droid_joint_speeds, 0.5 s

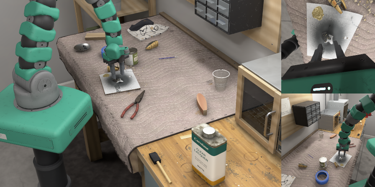R joints 26 10 -15 31 56 10 59, 428 -140 46, 0 0 -100, 87 -50 0, 37. Torso joints 422. Camera -1072 -898 980, 78 34 -53, 36 -93 -7

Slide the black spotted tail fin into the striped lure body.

[-0.03, 0.04, 0.02, 0.01, 0.17, -0.05, 0.29, 0.66, 0.000]
